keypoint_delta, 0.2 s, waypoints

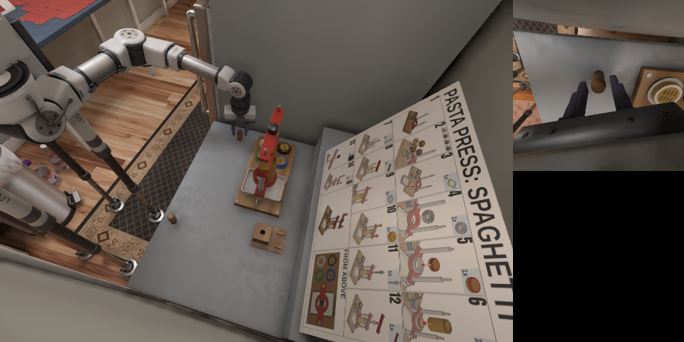R -25 711 643, -1 100 1, 100 1 4, 37. Camera 753, 5 84 54, 100 -6 0

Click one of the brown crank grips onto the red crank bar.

R500510500500499500500499499
